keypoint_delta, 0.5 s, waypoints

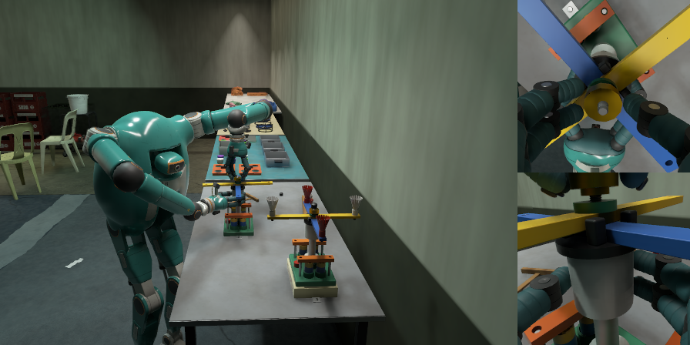R -84 561 1531, 67 0 74, 74 0 -67, 42, tips 0 -32 145, 12 28 147, -12 28 146. L -81 484 1537, 1 100 -1, 79 -1 -62, 31, tips 0 24 146, 12 -23 147, -12 -24 146. Base. Camera 1506, 0 29 96, 100 -1 0

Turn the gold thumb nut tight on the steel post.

R499499500512502489491501508t500514496i500489497m500489497 L501499501509501554488500445t500500500i500500500m500500500 B500500500
